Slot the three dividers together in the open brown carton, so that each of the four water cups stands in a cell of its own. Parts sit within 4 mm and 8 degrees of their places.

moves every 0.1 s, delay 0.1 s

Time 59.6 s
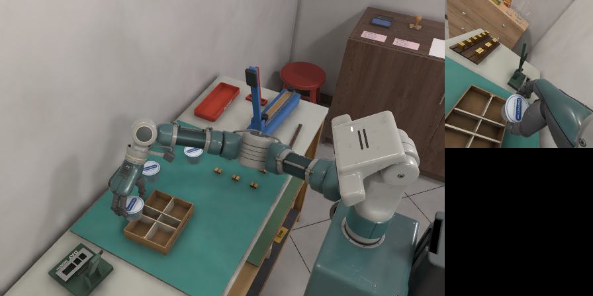C544 R440728427501600497447498415058t515510625i524584625m506582626r490541558l478541552e529697452

R511505493500494499500
R510506494
hold
hold
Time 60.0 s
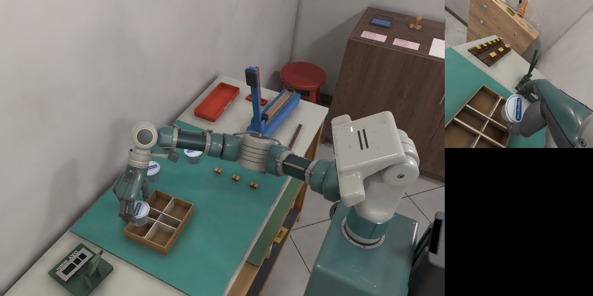C544 R444730424502600497458498409058t515510625i524584625m506582626r490541558l478541552e530699452

R500499498
hold
hold
hold
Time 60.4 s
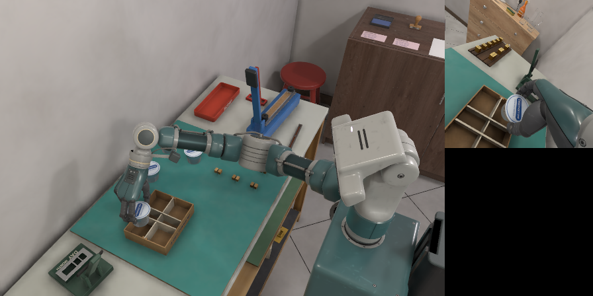C544 R445730424502600497457498410058t515510625i524584625m506582626r490541558l478541552e530699452

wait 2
R500510498501500501500
R500520498501500502500
R501526499
R501525499t500506500m500496499r500501499
